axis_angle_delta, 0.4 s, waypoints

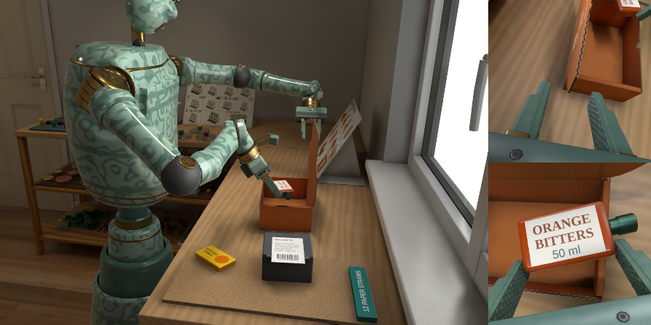R 479 -46 127, 52 20 -83, 36 -93 0, 89. L 580 261 205, 5 -73 -68, -100 -8 1, 40. Base. Camera 591 -1223 610, -16 93 -32, 99 17 1

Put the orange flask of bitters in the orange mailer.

right position: 2.5 10.0 -1.6; rotation: 0.01 -0.02 -1.00 14.6; gripper: 7.9
left position: 0.0 0.0 0.0
base: 0.0 0.0 0.0
